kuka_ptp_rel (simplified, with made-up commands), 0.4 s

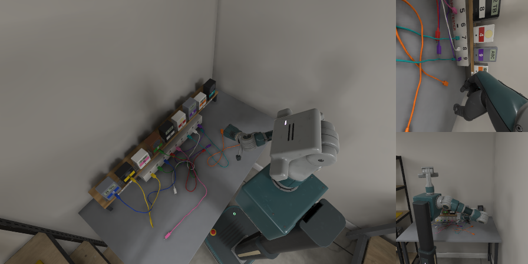R joints 29 62 -73 127 -13 -73 37, 445 -242 108, 36 -60 -71, 87 50 2, 19, tips 15 23 124, 15 71 125, 6 44 74, -10 40 66, -21 39 60. Torso joints 813. Base. Camera 41 323 1119, 44 -33 -83, -60 -80 0

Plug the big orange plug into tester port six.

PTP_REL {A1 2.77, A2 2.92, A3 -0.67, A4 -8.03, A5 1.31, A6 21.47, A7 -5.22}
